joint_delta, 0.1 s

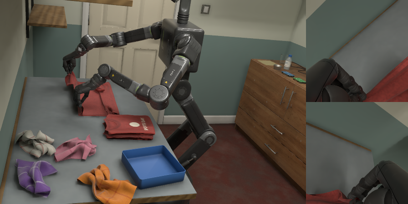R joints 65 25 -68 81 30 -83 71, 606 -151 105, 0 0 -100, 94 -35 0, 0, tips 14 40 123, 22 50 126, 6 51 126, -13 47 122, -27 49 109. L joints 38 37 -45 100 23 -71 44, 545 208 63, 9 0 -100, -100 -1 -9, 0, tips 12 -47 122, 21 -47 125, 2 -51 127, -13 -47 121, -28 -49 110. Torso joints 343. Base. Camera 608 1755 784, -26 -88 -40, -97 22 13

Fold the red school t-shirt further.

R500541507563536508453500t506535480i497477488m499487493r500501500l500500500 Lt508466479i497519490m503515492r500500500l500500500
